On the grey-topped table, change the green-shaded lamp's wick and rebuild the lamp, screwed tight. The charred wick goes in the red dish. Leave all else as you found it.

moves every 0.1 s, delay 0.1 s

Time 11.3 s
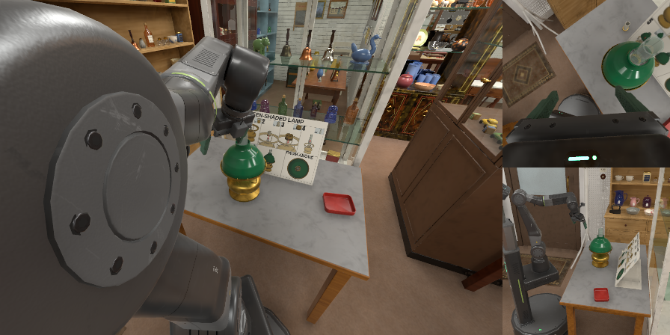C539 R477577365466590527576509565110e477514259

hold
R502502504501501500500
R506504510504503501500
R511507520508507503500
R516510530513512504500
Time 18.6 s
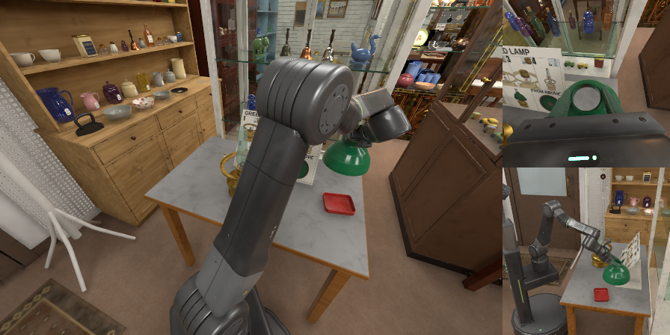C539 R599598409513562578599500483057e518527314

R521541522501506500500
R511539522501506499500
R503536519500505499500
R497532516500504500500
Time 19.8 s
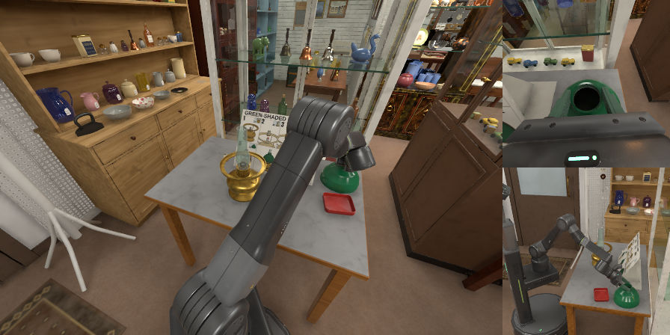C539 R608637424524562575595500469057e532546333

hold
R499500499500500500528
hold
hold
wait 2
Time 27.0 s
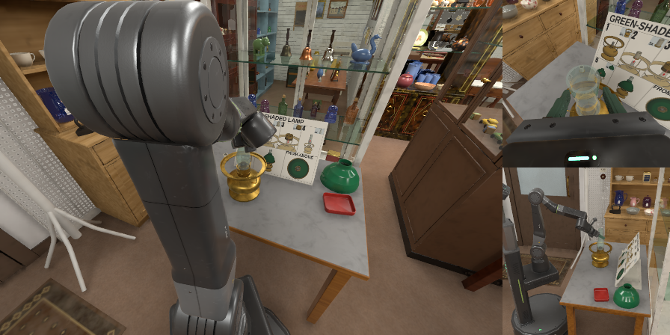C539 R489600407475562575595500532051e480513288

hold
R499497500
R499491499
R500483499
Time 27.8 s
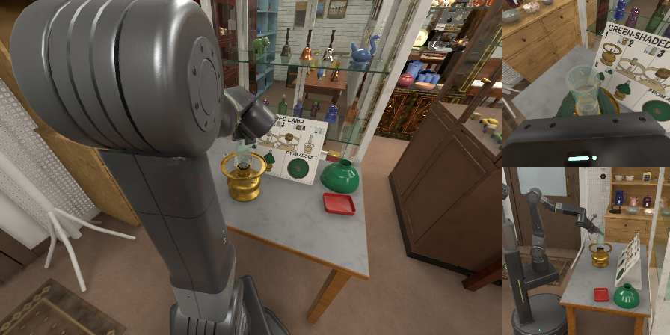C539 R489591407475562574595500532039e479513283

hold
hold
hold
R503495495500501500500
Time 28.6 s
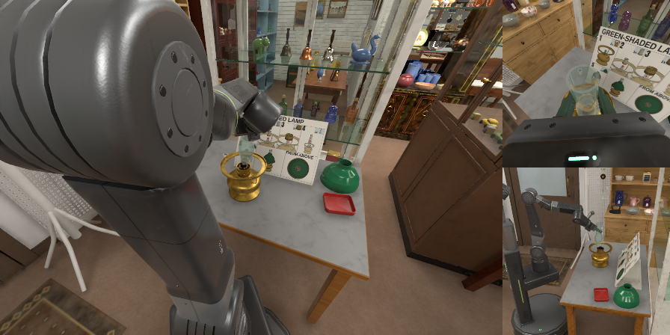C539 R494585399478562576596500528039e478513276

R528500451500509500500
R527512453500510500500
R525523460500509500500
R523535473500509500500
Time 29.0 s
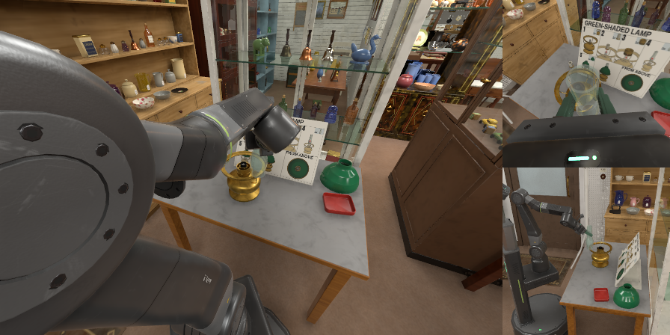C539 R506587380488561578599500515039e471514260

R520545484499509500500
R515550494499508500500
R512551501500507500500
R509548504500505500500
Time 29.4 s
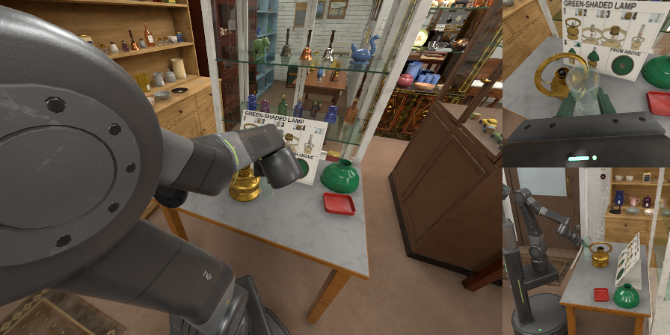C539 R514606374498561579600500502039e471514264

R506542505499503500500
R503536504499503500500
R501531503
R500526501500501500500
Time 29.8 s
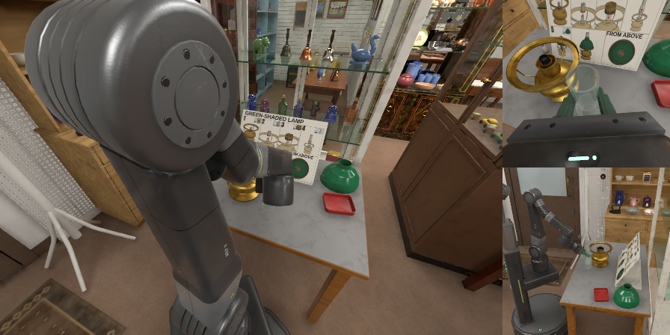C539 R516624376503562579600500496039e480513282

R500520500
R500514499
R499509499
hold
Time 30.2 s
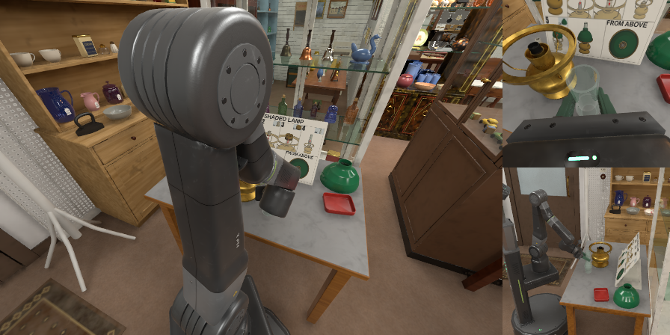C539 R517633376503562579600500496039e488514292

hold
R500500500
R500500500
hold
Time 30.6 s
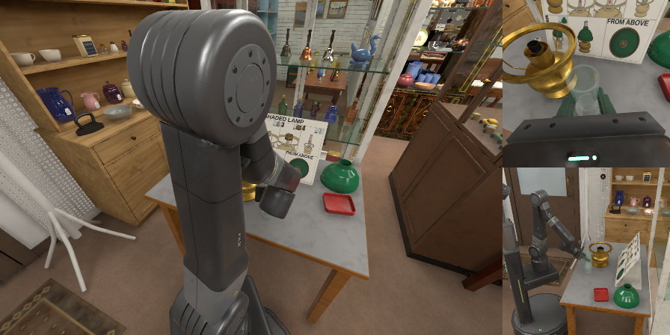C539 R517633376503562579600501496039e489514293

R500500500501500499533
hold
R500500500500500500500
hold
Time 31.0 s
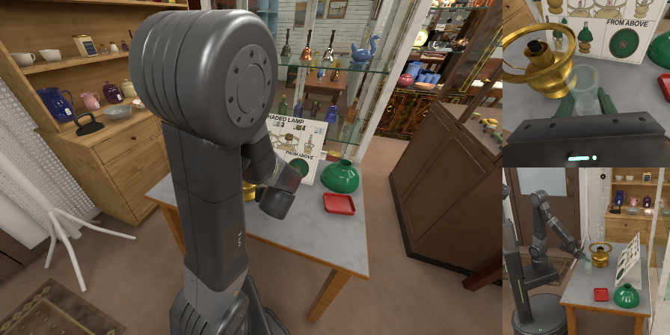C539 R517633376503561579600500496054e489514293

hold
hold
hold
hold
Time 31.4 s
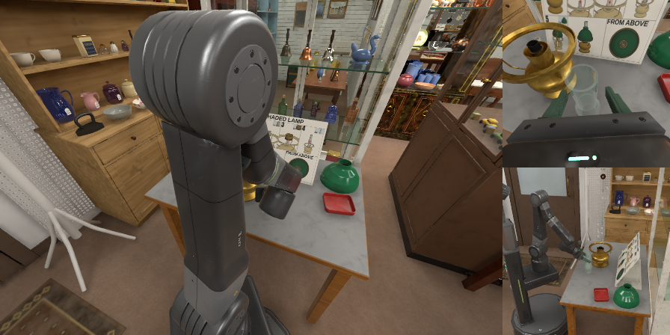C539 R517633376503561579600500496072e489514293

hold
R499496494500500500506
R498491487
R498485479
R498481474
R498477473498499500500
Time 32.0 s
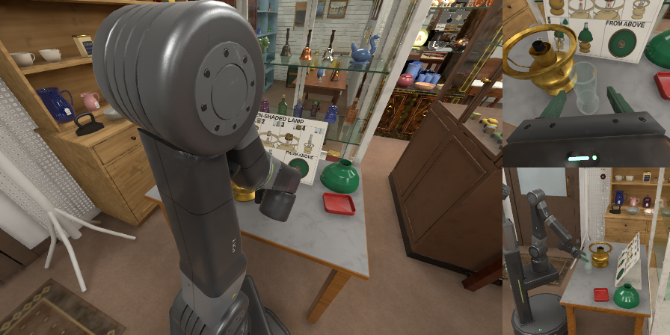C539 R516630371503561579600500496078e484513286

R499475476496499499500
R499471484493498499500
R498468493490497499500
R496468505487496498500
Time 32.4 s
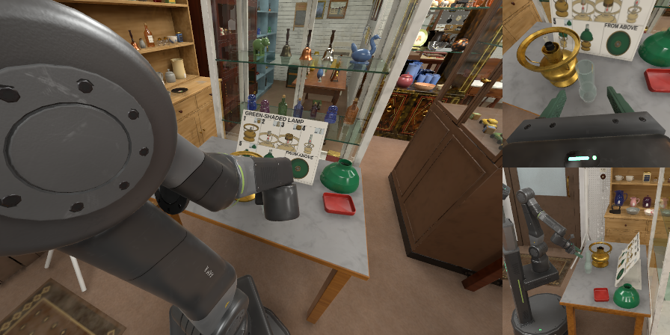C539 R516619361501566576600500498078e470513267

R492471515484495497500
R486476526481494497500
R481483535479493496500
R477494543477492496500
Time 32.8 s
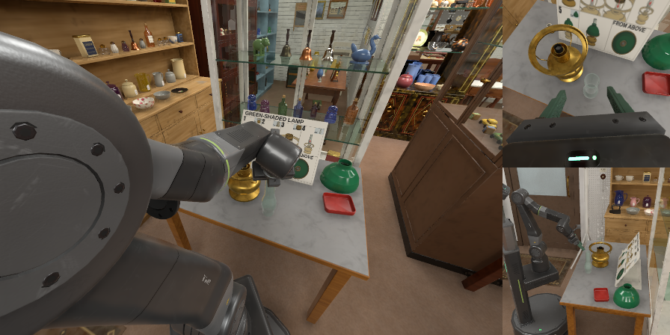C539 R512606366498581558600497507078e472514261

R474503546477492497500
R473511546479492498500
R474516543481492498500
R478520538484493498500
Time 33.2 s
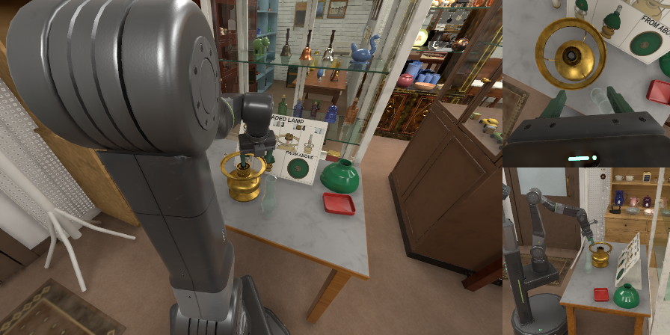C539 R501606385498596527598496520078e479513288

R481521532487494498500
R486519524491496499500
R489516519493497500500
R493511512495498500500
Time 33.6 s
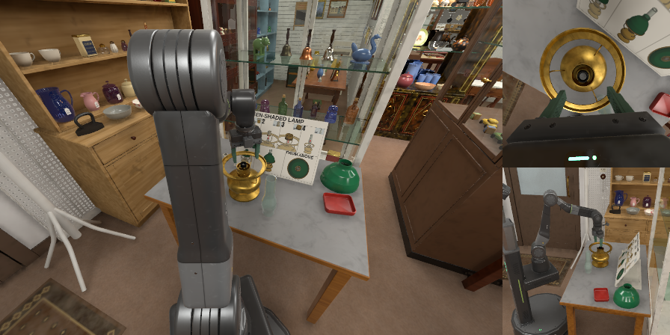C539 R493615400500600506595499530078e478519313

R495507508497498499500
R497502503
hold
hold
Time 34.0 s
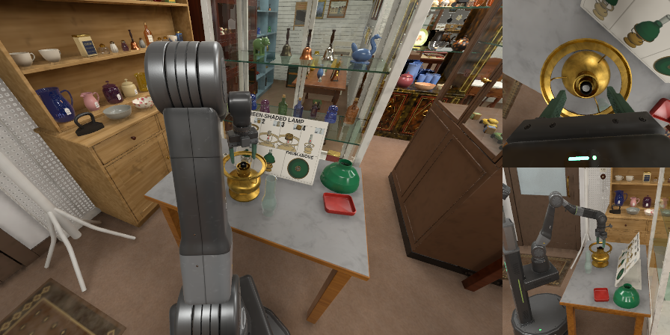C539 R490619404501600500595500532078e477522321

hold
hold
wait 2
R501499498
hold
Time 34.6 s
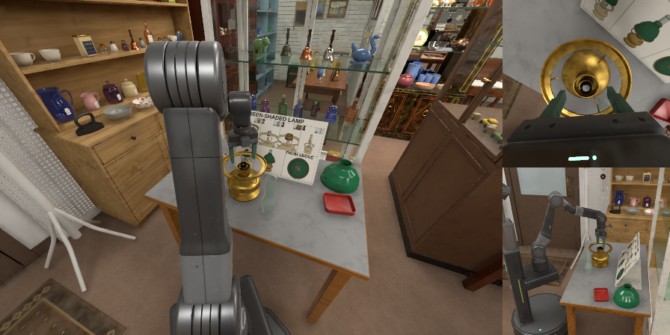C539 R490619404500600500595500532078e477522321

hold
hold
R499505499
R499512499
R499520499500500501500
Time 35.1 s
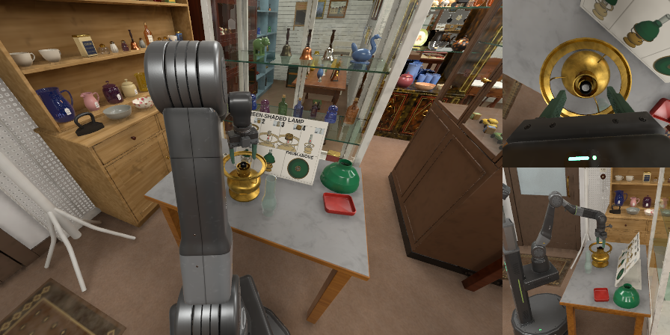C539 R490620404500600500595500532078e477522321

R499524499
R500522499
R500518499
R500512499
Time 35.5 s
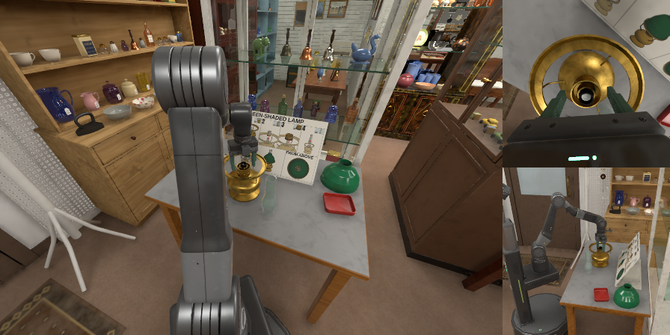C539 R490629404500600500595500532078e477524325

R499508499
R499504499
hold
hold
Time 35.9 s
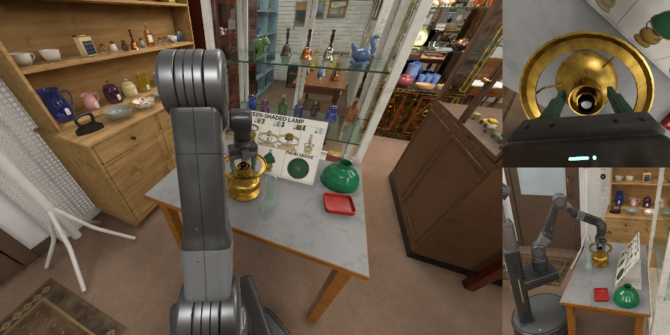C539 R490634404500600500595500532078e476525327

R500499499500500500468
hold
R500499499
hold
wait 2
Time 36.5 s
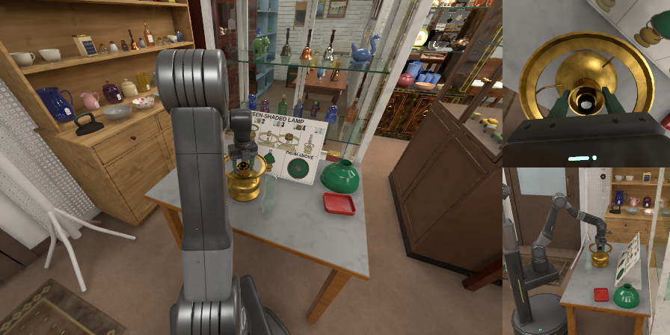C539 R490634404500600500595501532057e477525328

R500499499500497500500
R500499499500484500500
R500499499500469500500
R500499498501456500500
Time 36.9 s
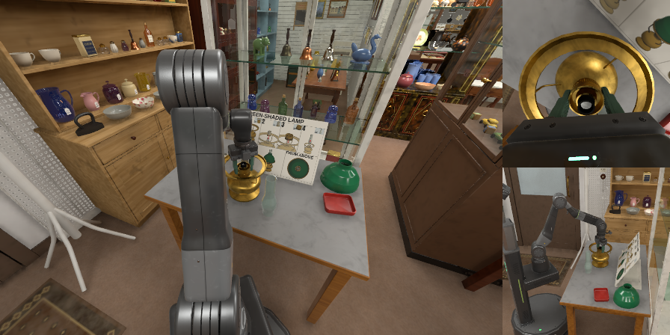C539 R490634404500600500591501542057e477525328

R500499499501447500500
R500499499500443500500
R500499499500443500500
R501499499500444500500
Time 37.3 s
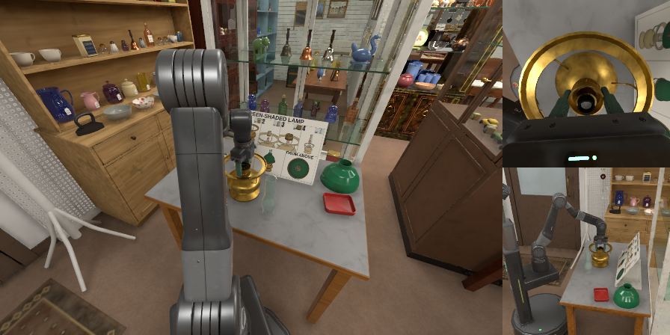C539 R490634404500600500537500593056e477525328

R501499499500444500500
R501499500500444500500
R501499500500444500500
R500499500500444501500
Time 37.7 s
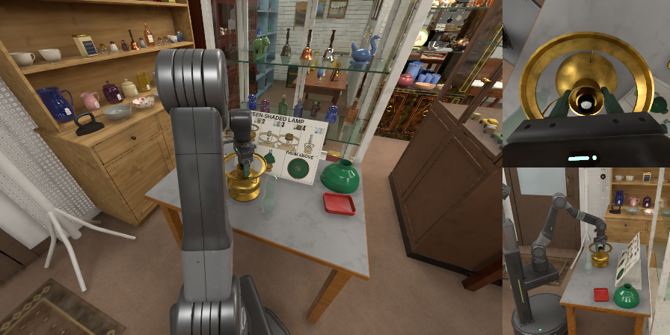C539 R490634404500600500454500589056e477525327

R500499500500444501500
R500499501500444500500
R500499501501444500500
R500499501501444501500
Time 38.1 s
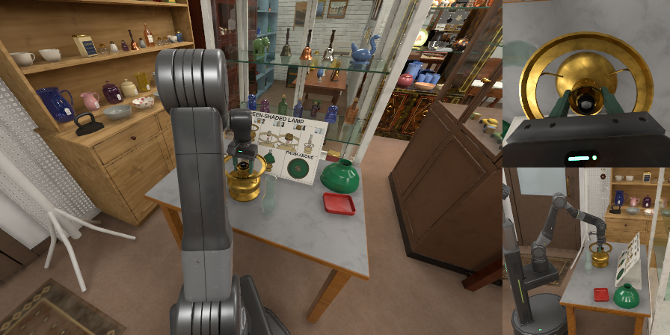C539 R490633404500600499403500523056e476525328

R500499501500443501500
R499499501500443501500
R499499501500444501500
R499499501500444501500
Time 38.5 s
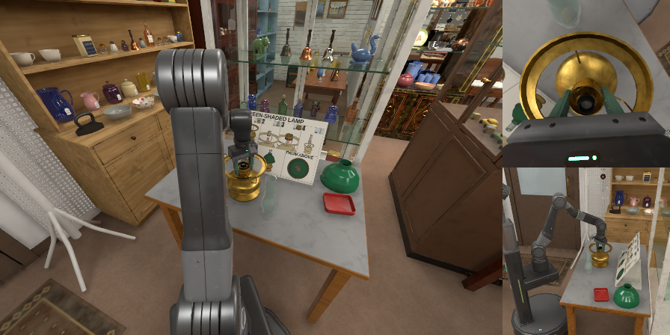C539 R490633404500600500419500441056e476525328

R498499501500444501500
R498499500500444501500
R498499500500444501500
R498499500500444501500
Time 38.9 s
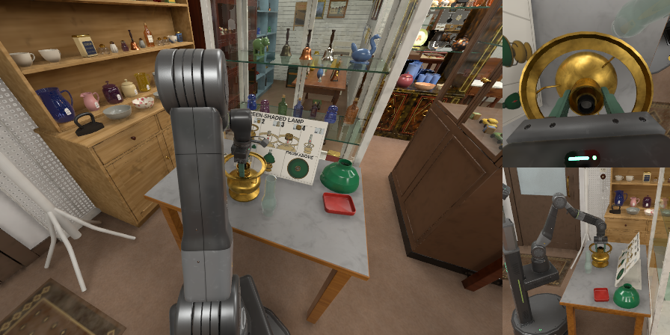C539 R490633404500600500492500400056e476524327

R498499499500444501500
R498499499500444501500
R498499499500445500500
R499499499500454500500
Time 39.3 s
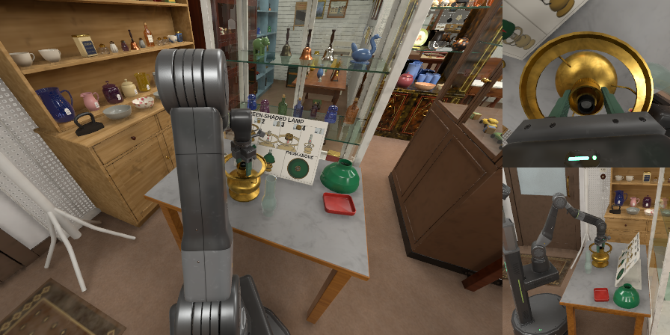C539 R490633404500600500570500428056e476525327

R499499499500466500500
R499499499500481500500
hold
hold
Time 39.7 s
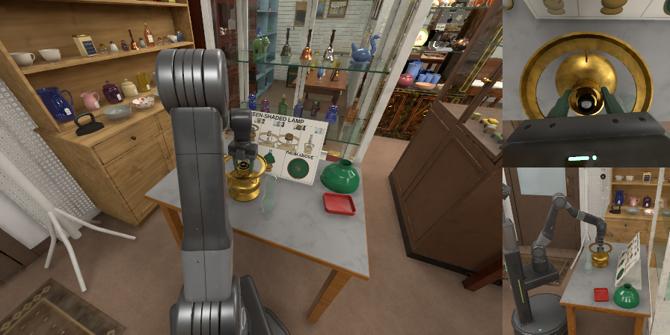C539 R490633404500600500596500473056e476525327

R499499499500500500514
R499499499500500500513
hold
hold
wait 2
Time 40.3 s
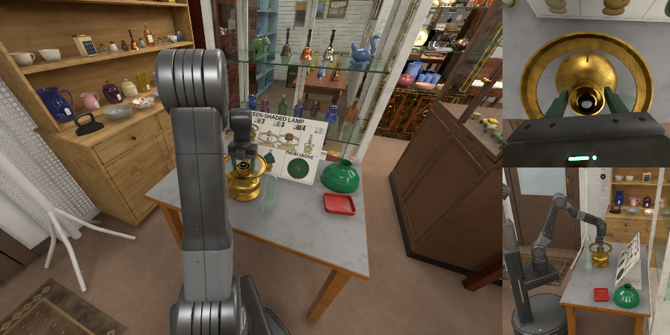C539 R490633404500600500597500474069e476525327

R500499498500503500500
R500499498500517500500
R500499499500533500500
R500500499500545500500
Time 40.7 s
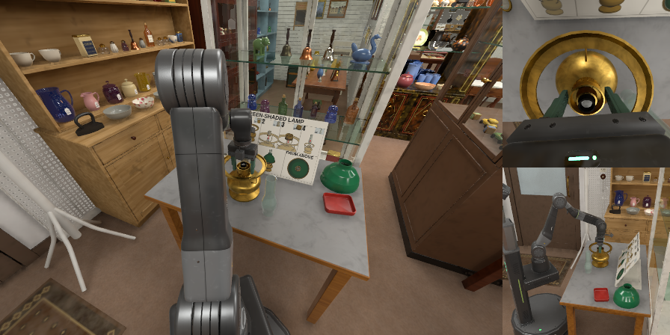C539 R490633404500600500593500463069e476525327

R500500499500553500500
R500499499500557500500
R500499499500558500500
R500499499500557499500
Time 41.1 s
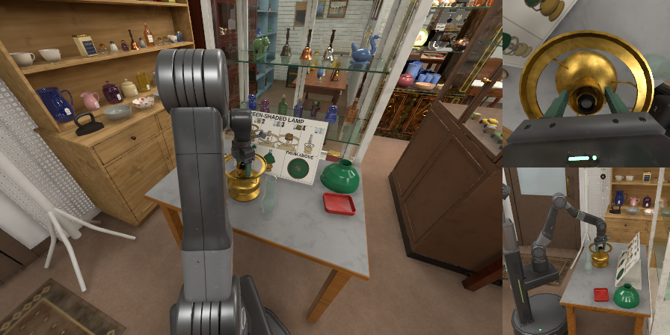C539 R490633404499600500541500409069e477525327

R500499499500557499500
R499499499500558500500
R499499499500558500500
R500499499500557500500
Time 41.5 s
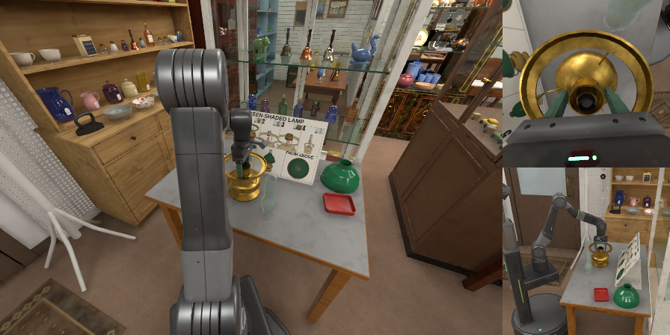C539 R490633404500600500456500410069e477524327

R500499499500557500500
R500499499500557500500
R500500499500557500500
R500500499500558500500
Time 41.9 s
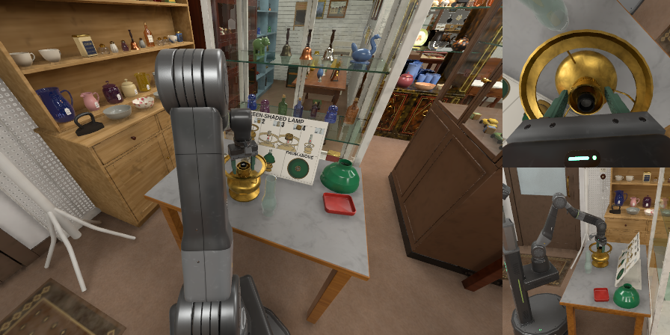C539 R490633404500600500403500476069e477524327

R500499499500556500500
R500499499500547500500
R499499499500535500500
R499499499500519500500
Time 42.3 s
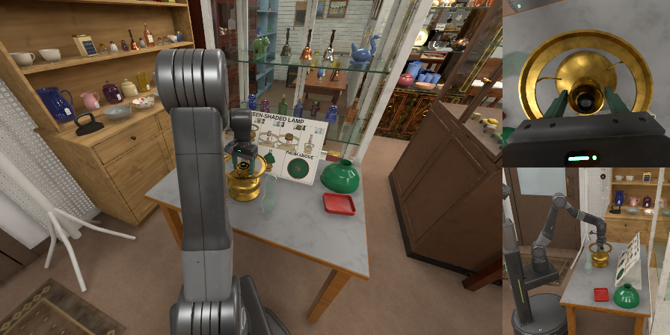C539 R490633404500600500416500555069e477525327

R500499499500506500500
R500499499500501500500
hold
R500499499500500500477
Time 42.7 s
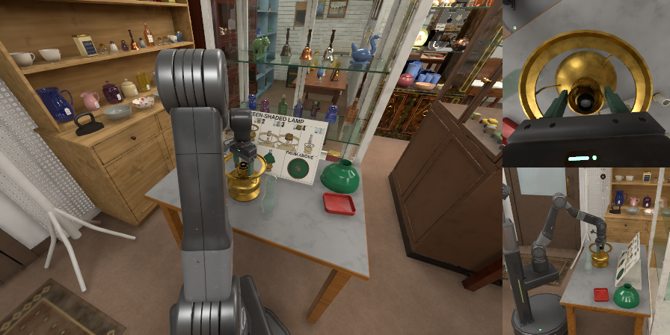C539 R490633404500600500427500569069e477525327

hold
hold
hold
hold
R499500499
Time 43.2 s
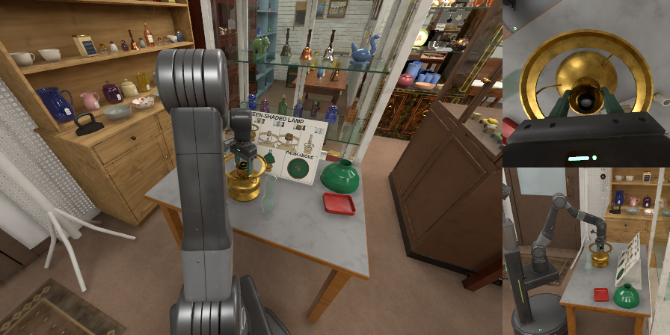C539 R490633404500600500427500569057e476525327

R499500499500497500500
R499500499500483500500
R499500499501467500500
R499500499501454500500
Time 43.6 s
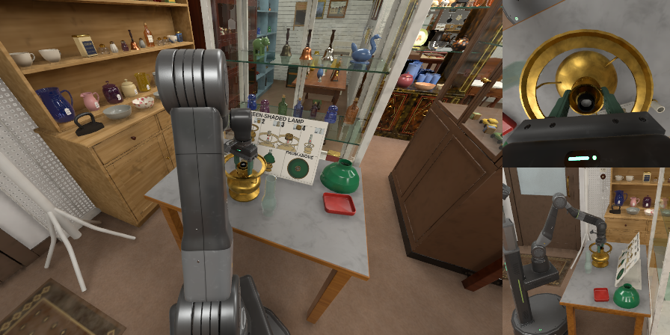C539 R490633404500600500416500554057e476525327

R499500499500447501500
R499500499500444501500
R499500499500442501500
R499500499500442501500
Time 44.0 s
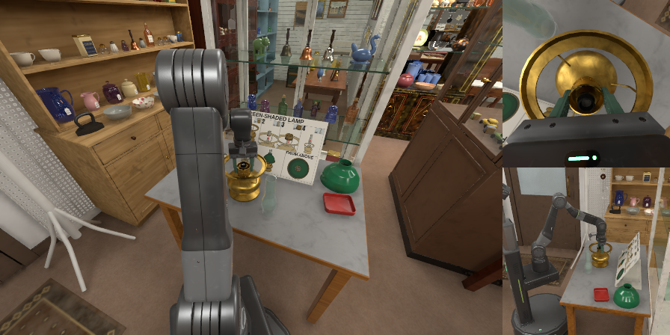C539 R490633404500600500403500476056e476525327

R500500499500443501500
R500500499500443501500
R500500499500442500500
R500500499500442500500
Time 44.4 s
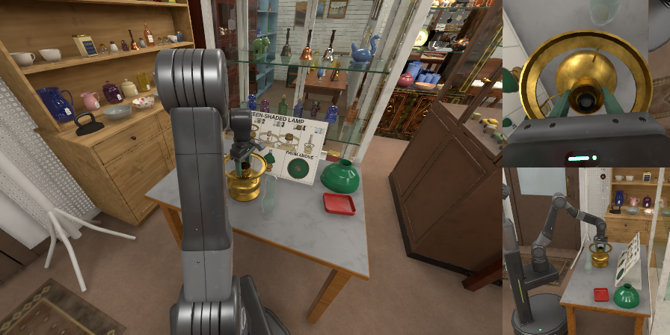C539 R490633404500600500456500410056e477524327

R500500499500443500500
R500500499500443500500
R500500500500443500500
R500500500500442500500
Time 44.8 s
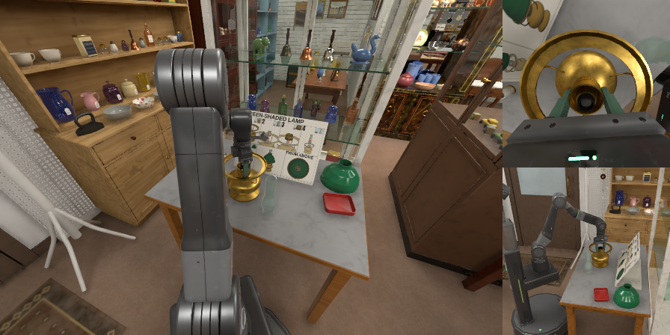C539 R490633404500600500541500409056e476524327

R500500500500444500500
R500500500500453500500
R500500500500464500500
R500500500500480500500
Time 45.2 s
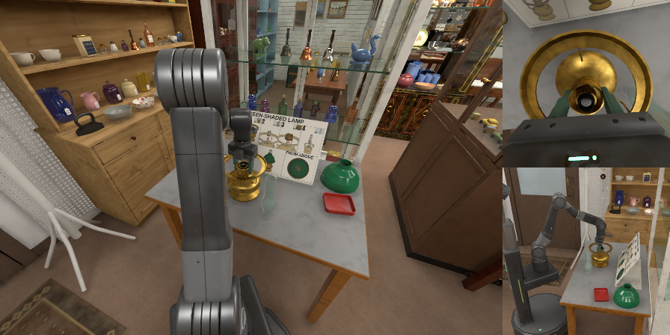C539 R490633404500600500593500463056e476524327

hold
hold
R500500501500500500515
R500500501500500500513
hold
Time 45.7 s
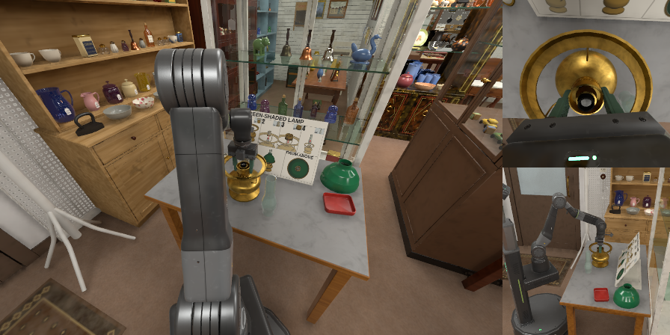C539 R490633404500600500597500475056e477524327

hold
hold
hold
R500499498500503500500
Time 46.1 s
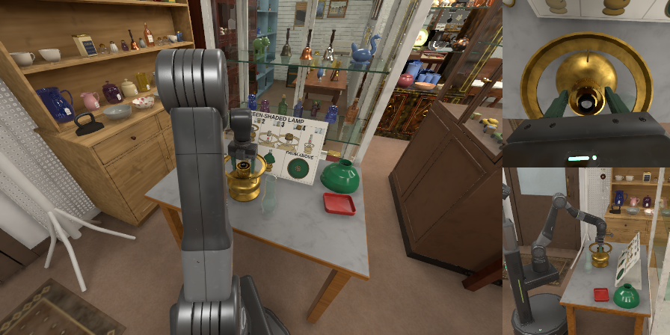C539 R490633404500600500597500474069e477525327

R500499498500517500500
R499499499500533500500
R499499499500546500500
R500499499500554500500
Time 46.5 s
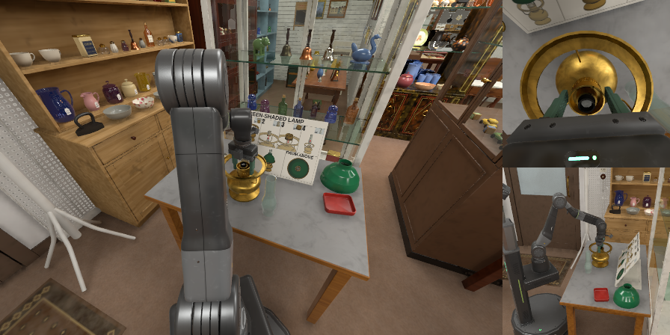C539 R490633404500600500582500443069e477525327

R500499499500557500500
R500499499500557500500
R500499499500557499500
R500499499500557499500
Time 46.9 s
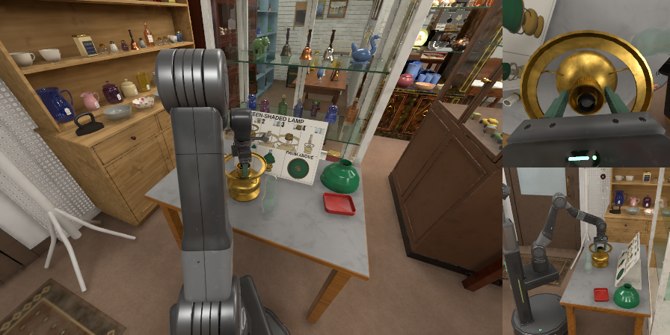C539 R490633404499600500509500400069e477524327

R499500499500557500500
R500500499500558500500
R500499499500558500500
R500499499500557500500
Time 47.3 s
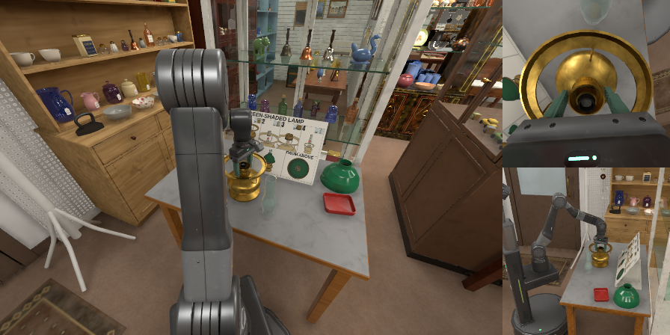C539 R490633404500600500429500430069e477524327

R500499499500557500500
R500499499500557500500
R500499499500557500500
R499499499500556500500
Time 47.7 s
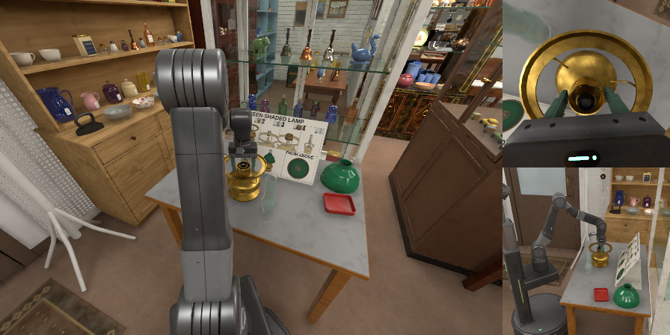C539 R490633404500600500400500509069e477524327

R499500499500547500500
R500500499500536500500
R500499499500520500500
hold
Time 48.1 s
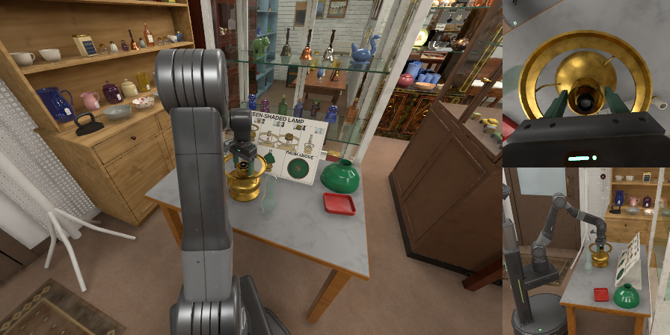C539 R490633404500600500426500567069e476525327

hold
hold
R500499498500500500477
hold
R500500499
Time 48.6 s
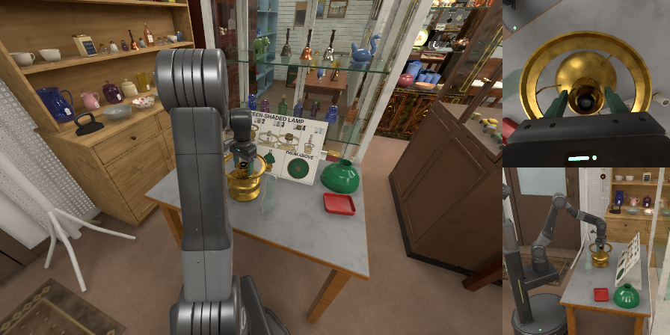C539 R490633404500600500427500569069e476524327

hold
hold
hold
R499499500500491500500
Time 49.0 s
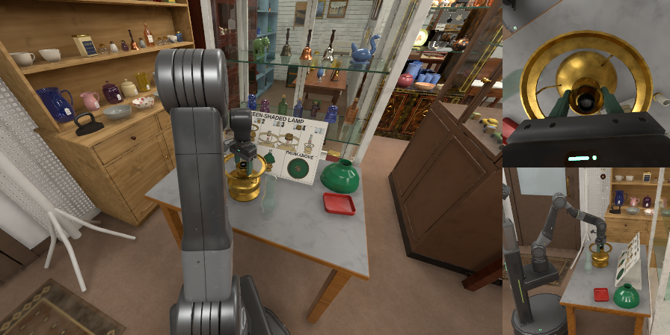C539 R490633404500600500427500568057e476524327

R499499500500475500500
R499499500500460500500
R499499500500449501500
R499499500500444501500
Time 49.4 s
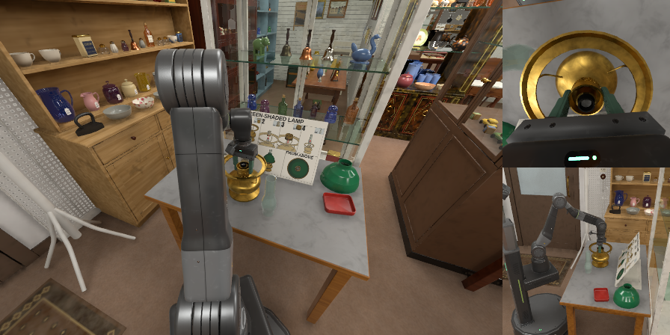C539 R490633404500600500405500530057e476525327

R499499500501443501500
R499499500501442501500
R499499499500442501500
R499499499500442500500
